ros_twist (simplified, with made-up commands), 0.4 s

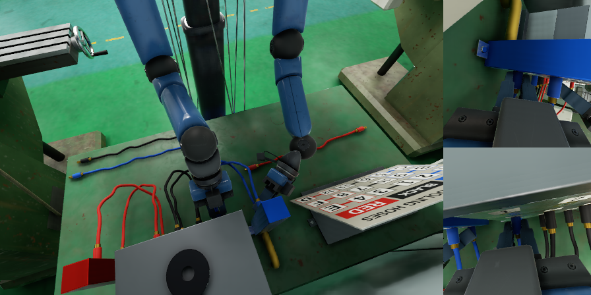R 616 -158 124, 51 0 -86, 0 -100 0, 15. L 620 -35 59, 49 -76 -43, -1 -50 87, 15. Base. Camera 723 -163 667, -48 12 -87, 29 96 -4

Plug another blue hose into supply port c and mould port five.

right_twist: {linear: {x: 0.000, y: 0.000, z: 0.000}, angular: {x: 0.00, y: 0.00, z: 0.00}}
right_gripper: {position: 0.029}
left_twist: {linear: {x: -0.002, y: 0.000, z: -0.001}, angular: {x: 0.00, y: 0.00, z: 0.00}}
left_gripper: {position: 0.029}
cmd_vel: {linear: {x: -0.002, y: 0.000}, angular: {z: -0.001}}
